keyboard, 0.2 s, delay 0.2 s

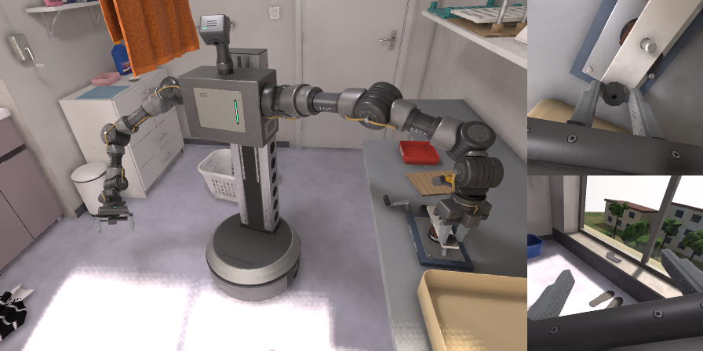R -644 807 879, 48 7 -87, -78 -41 -46, 110. L 458 612 568, 0 100 0, 99 0 13, 37. Base. Camera 1514, -4 56 83, 100 7 0

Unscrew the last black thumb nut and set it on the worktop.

L> x37
